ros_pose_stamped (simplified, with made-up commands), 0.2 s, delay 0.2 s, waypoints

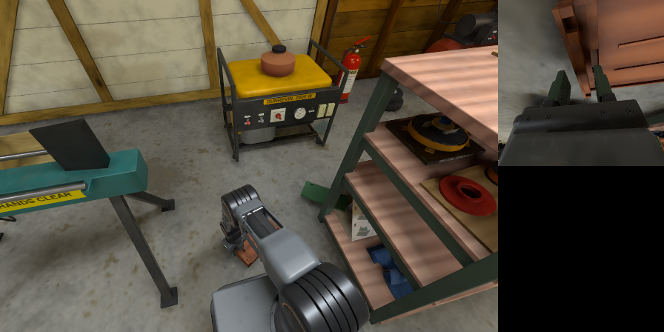R 442 84 67, -11 -6 -99, 48 -88 0, 40. Base. Head -16 48. Camera 16 145 1124, 64 -18 -74, -27 -96 0
pose: {position: {x: 0.4425, y: 0.0844, z: 0.0674}, orientation: {x: 0.967, y: 0.248, z: -0.060, w: 0.016}}
gripper: {position: 0.0405}
base: {forward: 0.0000, left: 0.0000, turn_left: 0.000}
head: {pan: -0.278, tilt: 0.838}

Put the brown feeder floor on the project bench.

pose: {position: {x: 0.4425, y: 0.0845, z: 0.0428}, orientation: {x: 0.968, y: 0.244, z: -0.054, w: 0.012}}
base: {forward: 0.0006, left: 0.0000, turn_left: -0.001}
